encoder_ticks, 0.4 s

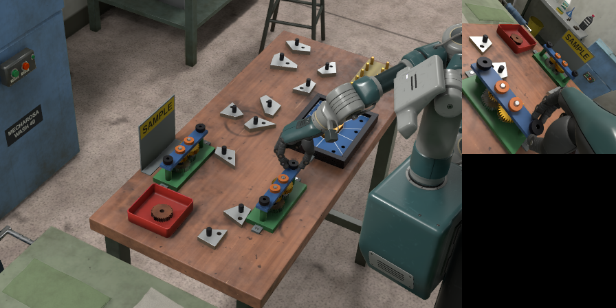R joints 120 62 -123 135 -114 51 -127, 434 -118 85, -2 0 -100, 88 48 -2, 23, tips 15 28 124, 24 66 126, 6 67 125, -10 40 66, -21 39 60. Torso joints 641. Base. Camera -361 1112 1347, 48 -59 -65, -76 -65 3
3408,2758,647,3583,752,2623,605,23,15,28,124,24,66,126,6,67,125,-10,40,66,-21,39,60,641,0,0,2048

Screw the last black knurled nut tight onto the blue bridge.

3395,2750,662,3598,705,2667,709,6,15,34,124,23,61,125,6,63,124,-10,40,66,-21,39,59,641,0,0,2048
